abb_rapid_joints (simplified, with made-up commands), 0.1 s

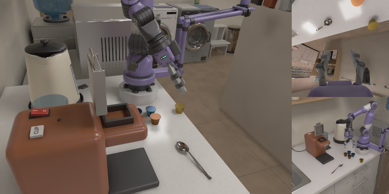R joints 29 -19 141 -47 39 -60, 235 49 160, 37 45 -82, -89 42 -17, 56. Camera 701 -224 439, -80 29 -52, 32 95 4
MoveAbsJ [29.0,-18.7,141.2,-47.3,39.1,-60.0], v10, fine, tool0;
g_MoveTo 55.8;

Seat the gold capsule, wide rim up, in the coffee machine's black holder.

MoveAbsJ [29.4,-11.4,139.9,-48.4,41.4,-38.2], v300, fine, tool0;
